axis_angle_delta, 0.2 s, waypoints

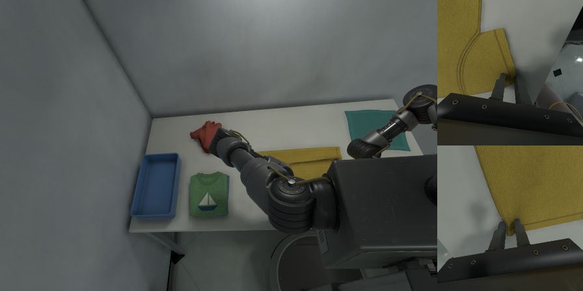R 310 -69 13, 5 0 -100, 100 0 5, 20. L 223 241 15, 5 0 -100, -100 1 -5, 20. Base. Camera -120 346 1074, 55 12 -83, 1 -99 -14

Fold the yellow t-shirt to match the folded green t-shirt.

right position: 0.3 -0.1 -0.2; rotation: -0.37 -0.88 0.30 0.2; gripper: 1.6
left position: 0.3 0.0 -0.2; rotation: -0.04 -0.05 -1.00 0.2; gripper: 1.6
base: 0.0 0.0 0.0
